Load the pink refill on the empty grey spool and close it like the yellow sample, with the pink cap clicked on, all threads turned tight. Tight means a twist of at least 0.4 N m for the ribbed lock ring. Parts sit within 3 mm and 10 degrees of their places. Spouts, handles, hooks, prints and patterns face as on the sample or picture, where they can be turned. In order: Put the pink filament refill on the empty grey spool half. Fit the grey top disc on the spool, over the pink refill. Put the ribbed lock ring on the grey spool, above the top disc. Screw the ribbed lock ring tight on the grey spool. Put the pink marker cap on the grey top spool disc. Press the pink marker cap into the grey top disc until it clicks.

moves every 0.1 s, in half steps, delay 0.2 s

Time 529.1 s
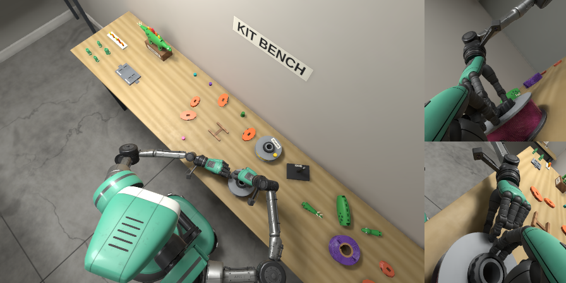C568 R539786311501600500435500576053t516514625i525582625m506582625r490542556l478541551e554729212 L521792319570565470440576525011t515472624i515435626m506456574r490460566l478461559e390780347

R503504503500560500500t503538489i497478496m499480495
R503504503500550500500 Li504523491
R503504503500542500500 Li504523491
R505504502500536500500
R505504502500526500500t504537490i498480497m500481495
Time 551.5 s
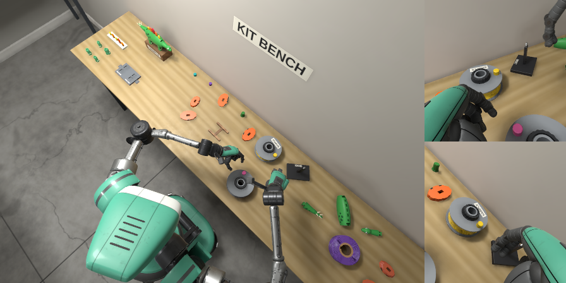C568 R566751304500600500554500584070t515504624i524589625m506589625r490540566l479539559e550715198 L530769330533583456419501441036t515488624i515419626m506456574r490460566l478461559e414748364

hold
L500500500500500500500
hold
hold
hold
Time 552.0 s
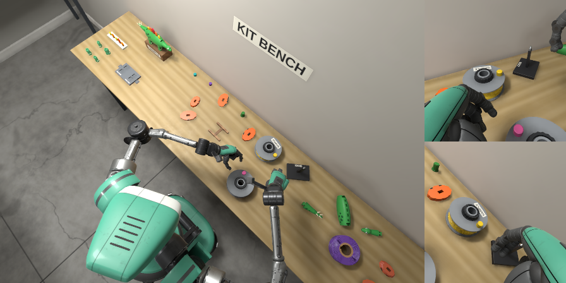C568 R566751304500600500554500584070t515504624i524589625m506589625r490540566l479539559e550715198 L529768331535582454420500440036t515488624i515419626m506456574r490460566l478461559e413747364

hold
hold
hold
hold
hold
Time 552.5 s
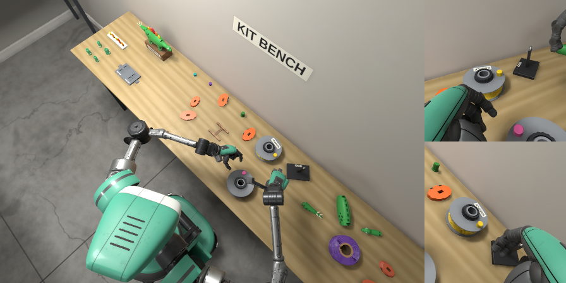C568 R566751304500600500554500584070t515504624i524589625m506589625r490540566l479539559e550715199 L529768331535582454420500440036t515488624i515419626m506456574r490460566l478461559e413747364

done
